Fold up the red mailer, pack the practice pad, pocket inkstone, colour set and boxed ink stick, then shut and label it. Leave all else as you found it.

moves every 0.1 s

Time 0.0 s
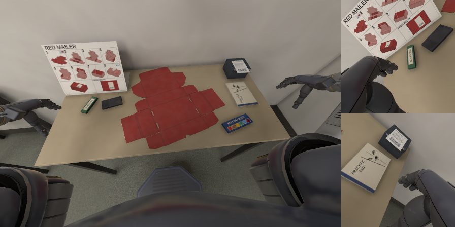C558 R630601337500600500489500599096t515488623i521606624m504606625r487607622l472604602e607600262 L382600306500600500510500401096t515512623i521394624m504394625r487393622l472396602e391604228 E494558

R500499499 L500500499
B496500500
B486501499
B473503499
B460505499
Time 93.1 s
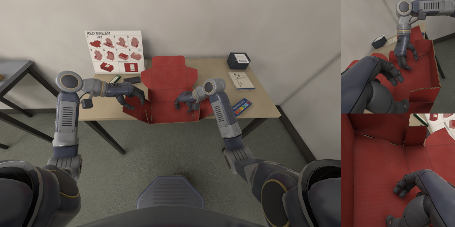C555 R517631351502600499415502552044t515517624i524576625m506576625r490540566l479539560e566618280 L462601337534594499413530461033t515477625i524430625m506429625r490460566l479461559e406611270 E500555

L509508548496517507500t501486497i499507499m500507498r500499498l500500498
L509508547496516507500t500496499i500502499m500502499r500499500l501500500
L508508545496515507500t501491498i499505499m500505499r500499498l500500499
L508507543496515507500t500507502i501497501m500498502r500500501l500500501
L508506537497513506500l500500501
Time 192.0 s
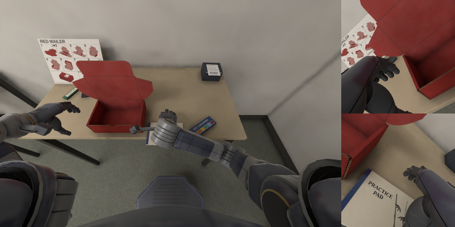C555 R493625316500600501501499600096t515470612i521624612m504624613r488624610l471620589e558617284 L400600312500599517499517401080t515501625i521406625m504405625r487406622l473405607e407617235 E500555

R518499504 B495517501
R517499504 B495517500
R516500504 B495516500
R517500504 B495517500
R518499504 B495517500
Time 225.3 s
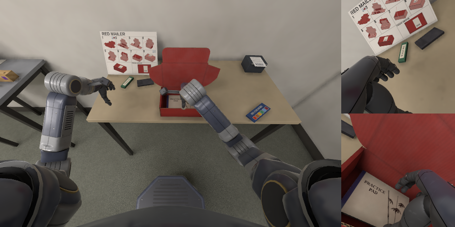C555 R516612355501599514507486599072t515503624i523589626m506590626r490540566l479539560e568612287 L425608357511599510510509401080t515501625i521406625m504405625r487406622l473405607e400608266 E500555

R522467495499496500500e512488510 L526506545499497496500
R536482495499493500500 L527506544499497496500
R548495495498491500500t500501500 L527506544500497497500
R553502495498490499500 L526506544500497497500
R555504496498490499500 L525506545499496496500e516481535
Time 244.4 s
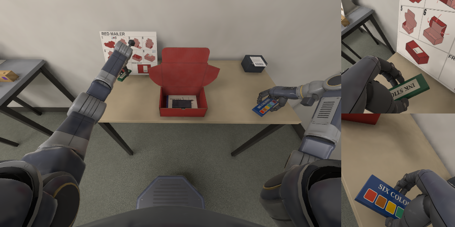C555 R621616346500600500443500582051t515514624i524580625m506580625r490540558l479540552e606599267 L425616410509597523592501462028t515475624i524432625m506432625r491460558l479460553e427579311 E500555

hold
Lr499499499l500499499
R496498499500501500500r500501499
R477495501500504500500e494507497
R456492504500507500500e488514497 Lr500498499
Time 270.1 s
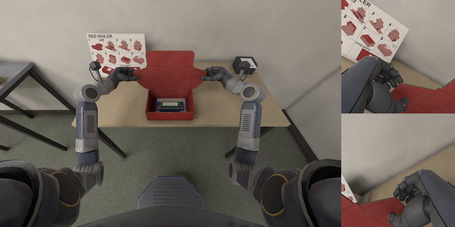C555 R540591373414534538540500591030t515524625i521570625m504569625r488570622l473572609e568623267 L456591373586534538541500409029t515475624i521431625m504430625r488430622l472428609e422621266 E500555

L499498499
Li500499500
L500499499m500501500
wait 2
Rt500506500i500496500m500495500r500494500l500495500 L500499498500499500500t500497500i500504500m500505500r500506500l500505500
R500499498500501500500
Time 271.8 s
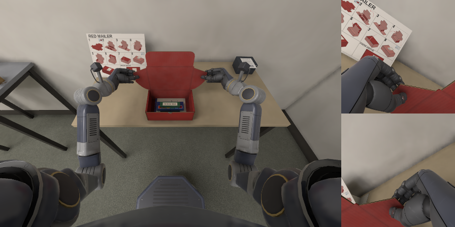C555 R540591372416534541544500590006t515534625i521556626m504553626r487558622l472555609e567624266 L456591371583535543546500411004t515464625i521444625m504445626r487439621l472447610e424623264 E500555

R498499492500508500500i500495500 L502500493500493500500t499500500i500505500
R497500489500511500500t501505499i500498499m500498499r500499500l501497500 L503500490500489500500t500499500r500499500l500501500
R495500487500515500500t501512496i500496497m500495497r500498499 L505500487500486500500t500492497i500503498m500504498r500501500
R493499485500518500500t502519493i500493496m500493496r501496499 L507499485500483500500t502482494i499505497m500506498
R489499482500519500500t503520493i499492496m500492496r501495498 L511499483500482500500t503478491i499508496m500507497r500503499
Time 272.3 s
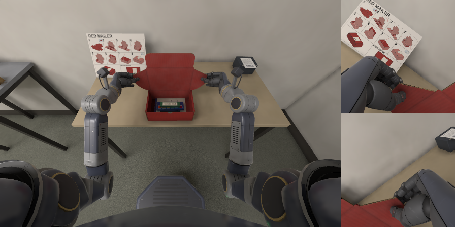C555 R539591367428535560564500577000t514537623i521551624m504554626r487559622l473551609e560627257 L457591367571535561565500424001t515460624i521447625m504443625r487438622l472448610e433626257 E500555

R485499481500519500500t503518494i499493497m500491496 L515499482500482500500t503480492i499509496m501508497r501504499
R479499481499518500500t503516494m501491496 L521499482500481500500t503483493i499511495m501509496r501505498
R473500483499518501500i500491496 L527500483500481500500i499512495
R464501489500519501500r500499500 L536500489500482500500i499513495r500501500
R460500494500518500500 L541500495500483499500m500506498r500499501e501493536
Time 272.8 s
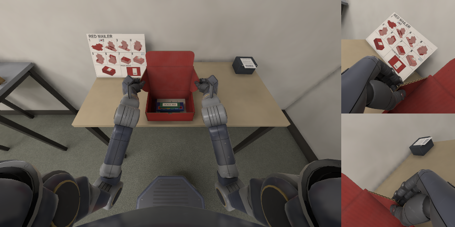C555 R529591360453535581587500550000t516538624i521552624m504551624r488554620l473550609e554628254 L467591359546536582587500451000t516459624i521445625m504446624r488442620l472448610e440628256 E500555

R472499498501511500500m500495498 L529499498501489499500
R485499500 Lt501481492i500512496m500504499
Rt498518493 L509500499
R492500499
Lt499482492i499514494m501506497r500501500
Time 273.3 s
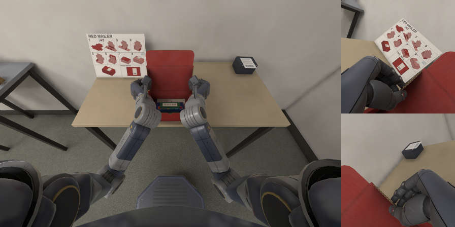C555 R524591359464534587592500538002t517537624i521554625m504553625r488554621l473550609e552627259 L473591359535535587593500462001t518460624i522443626m504444625r488441621l472448610e440626262 E500555

Rt498513495i499491496m500494497 L506500500t499486495i499511496m501505498
R497500499499494500500t499504499i500497499m500498499 L502500499500505500500t499495499i499504499m500502500r500501500
R502501498499492500500t500499500i500501500m500501500r500501500l500501500 L498500499500507500500t500501500i500499500m500499500r500499500l500499500
R507501499500492501500t500498500i500502500m500502500r500503500l500503500 L494500499500508500500t500502500i500498500m499498500r500497500l500497500
R510501500500492501500t500497500i500503500m500504500r500504500l500504500 L491500500500508500500t500503500i500497500m500496500r500495500l500496500
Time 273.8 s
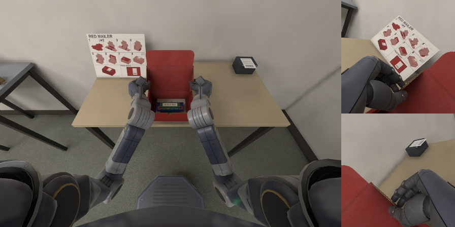C555 R526591359456534583589500546005t517536624i521557625m504555625r488556621l473552609e553628256 L471591359542535584589500455005t518461624i522440626m504443626r488440621l472446610e440627259 E500555

R514501502500489500500t500496500i500504500m500505500r500505500l500505500 L487500501500511500500t500504500i500496500m500495500r500494500l500495500
R517500503500485500500t499488500i500512500m500514500r500510501l500515500 L484500502499514500500t499512500i500489499m500489500r500489500l500485500
R521497499500483500500t499482500i500520499m500516500r500516501l499521501 L480498500499516500500t498519500i499482498m500486500r500482501l500477500
R524493494500483500500t499486500i500520499m500515500r500514501l500520500 L478495497500517500500t498517500i499483498m500485500
R523487489500483498500t499492500i500509500m500509500r500511500l500513499 L475492492500518500500i500492500m500491500r499493500l501489499
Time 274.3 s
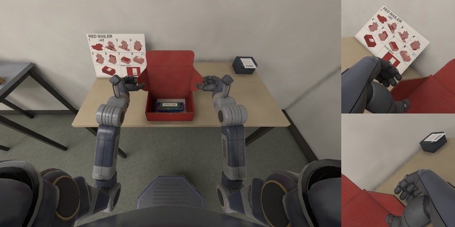C555 R535590358437535570574501567040t516520624i521576625m504572625r488572622l472573610e555629250 L463590358561535571576500435038t516479625i521423625m504427626r488422622l472424610e439628250 E500555

R517481485500484495500i500501501 L474490489500518501500i500500501r499500500
R502476486500488490500i500497501e516496524 L477491496500518503500
R489472490500492485500l500501500 L482493505499518504500i500502500r500501500
R483471493499495482500 L484495511498518505500
R480470493499495482500 L485496514498518506500
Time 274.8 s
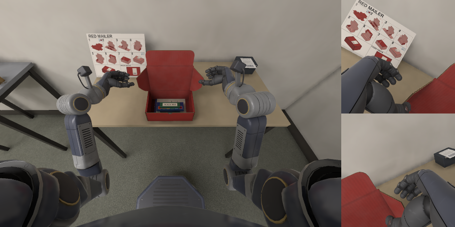C555 R534576352435552555557486581045t515517624i521577626m504576625r488577621l472579609e563625264 L451586359580541544548502412045t516483625i521423625m504423626r487422622l473421609e428625258 E500555

R480469492500495482500 L488496515498517506500
R481469492500495482500 L491497516498517505500e469479526
R481470493499495482500 L493500517498517505500e472478525
R480471495499495482500 L495501519498517505500e477477526
R480474499500495482500 L498502520498517505500e482476528
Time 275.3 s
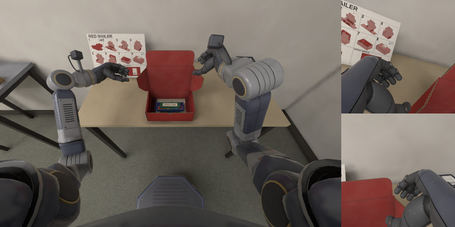C555 R524561349451572550542469585045t515517624i521577626m504576625r488577621l472579609e568607293 L447587368585551515516501401045t516483625i521423625m504423626r487422622l473421609e413614273 E500555

R479479503500495482500 L500503520499517506500e485474529
R478484507499495482500 L501504521499516506500
R477487512499495482500 L501503519498515505500
R476492517500495483500 L501501511499509503500
R476496521500495483500 L501500503
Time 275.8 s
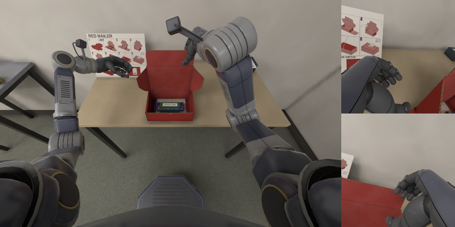C555 R513555354472585545523460589045t515517624i521577626m504576625r488577621l472579609e563588308 L447588376582557493492499400045t516483625i521423625m504423626r487422622l473421609e408601287 E500555

R476497522500495482500
R476498523501495482500 L500499498500500500500
R475499524501495483500e490476510 L500500499
R477500523500496484500
R487500513500498490500
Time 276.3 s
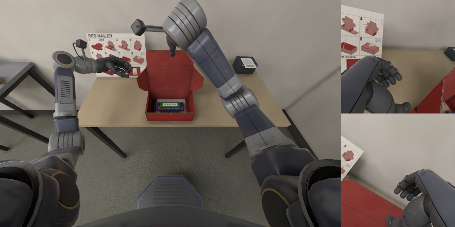C555 R500554368499590543500457590044t515517624i521577626m504576625r488577621l472579609e557575314 L447589376582557493492499400045t516483625i521423625m504423626r487422622l473421609e408601287 E500555

R496499503
hold
hold
R502500499 L501499499
hold
hold
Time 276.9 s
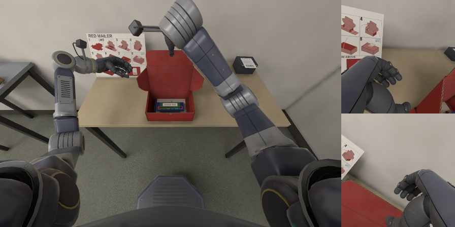C555 R500554368500590544500456590044t515517624i521577626m504576625r488577621l472579609e556574315 L447589376582557493492500400045t516483625i521423625m504423626r487422622l473421609e408601287 E500555

R502500499
hold
hold
hold
R500505502t500508500i500494500m500495500r500492500l500494500
R500511504t500510500r500490500
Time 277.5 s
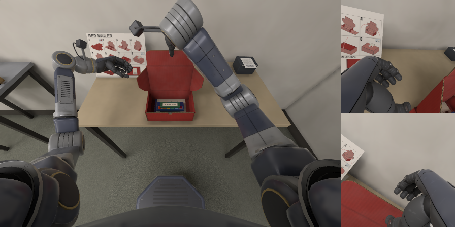C555 R500555369500590544500456590042t515518624i521576626m504576625r488576622l472578609e557574315 L447589376582558493492500400045t516483625i521423625m504423626r487422622l473421609e408601287 E500555

R500514505t500504500i500494500m500495500r500495500l500494500
R500513505t500503500i500494500m500495500r500496500l500495500
R500513506t500502500m500495500l500495500
R499512505t500504499i500497499m500499499
R500507502t500502500i500499500m500498500
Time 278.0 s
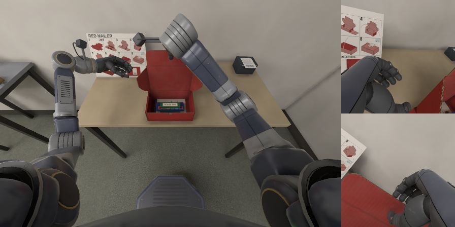C555 R499563372500590544500456590026t515526624i521567625m504568625r488567622l472569609e558579313 L447589376581558493492500400045t516483625i521423625m504423626r487422622l473421609e408601287 E500555

Rt500504499i500497499
R501499499t501511497i499493498m501496499
Rt500502500i500499500m500499500
Rt500505499i500498500m500498500
Rt499493502i500504501m500501501
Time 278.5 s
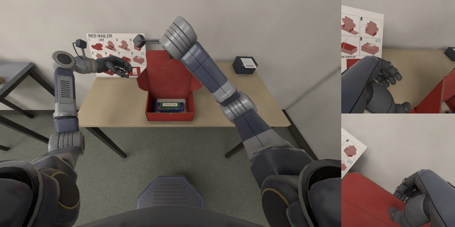C555 R499563373500590544500456590016t516533623i521563624m504566625r488567622l472569609e558580313 L447589376582558493492500400045t516483625i521423625m504423626r487422622l473421609e408601287 E500555

hold
hold
hold
R501499498501500500500t500505500i500496500m500495500r500495500l500495500
R501499497503500500500t500505500
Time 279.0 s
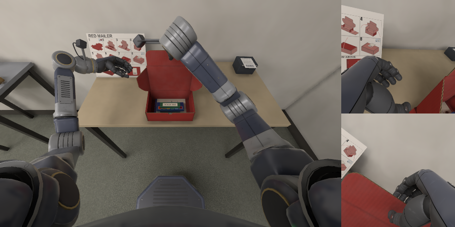C555 R499563373500590544500456590022t515528624i521565625m504565626r488566622l472568609e558580313 L447589376582557493492500400045t516483625i521423625m504423626r487422622l473421609e408601287 E500555

R501499497503500500500t500505500m500495500r500495500l501495500
R501500497503500500500t500504500i500496500m500495500r500495500l501495500
R501500497503500500500t500503500i500496500m500495500r499495500l500495500
R501499497503500500500t500504500i500496500m500494499r500495500l500495500
R501499497503500500500t500504500i500496500m500494499r500495500l500495500
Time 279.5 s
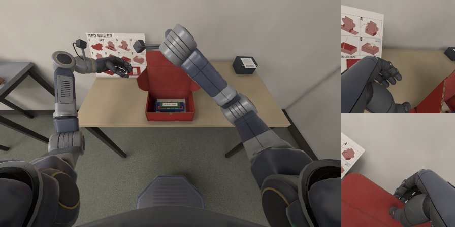C555 R499563372500587549500451587009t515534624i521559625m504557626r487559622l472560609e559582312 L447589376582558493492500400045t516483625i521423625m504423626r487422622l473421609e408601287 E500555

R501500497503500500500t500504500i500496500m500495500r500495500l500495500
R501501496504501500500t500499500i500496500m500496500r500495500l501500500
R501501495506501501500i500495500m500501500r500499500l500501500
R501502494509500501500i500495500r500500499
R501503492513500500500t500509498i500498499m500498499r500498499l500499500e512514492
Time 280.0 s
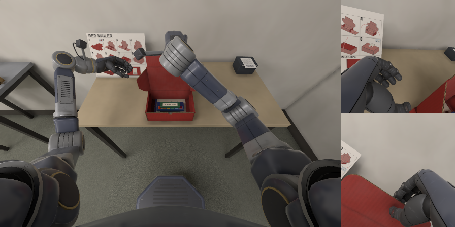C555 R499563371500583556500444583004t515535624i521554626m504554625r487555622l473558609e561585310 L447589376582557493492500400045t516483625i521423625m504423626r487422622l473421609e408601287 E500555

R501505490516500500500t501518495i500494497m500494498e514517489
R501507487518500500500t502524491i499490495m500492497r501497499e515521485
R501510484519500500500t502521492i499489495r501495498l500497499
R501513483519500500500
R501518483519500501500
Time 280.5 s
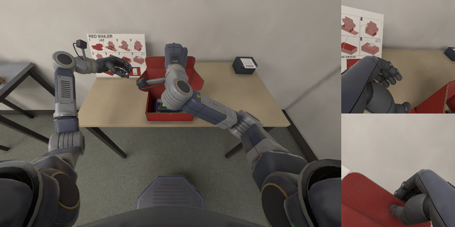C555 R499565365500560580499420560000t515539624i521554625m503553626r487556622l472558610e568596303 L447589376582557493492500400045t516483625i521423625m504423626r487422622l473421609e408601287 E500555

R501523485519500501500e516525475
R501530488518500501500e516523474
R502534491518500502500t502517494m501492496l501496499e515520474
R501536494518500501500e512515479
R501535498518500501500e507509486
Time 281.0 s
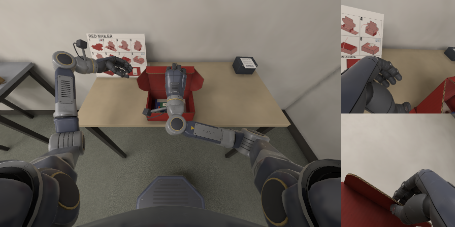C555 R499577358500525597500403525000t515540624i521553625m503553625r488553621l473555609e576607290 L447589376582557493492500400045t516483625i521423625m504423626r487422622l473421609e408601287 E500555

R501524500511500501500
Rt502519492i499491496m502491496r500499500l500501500
R501504501499500500500
hold
hold
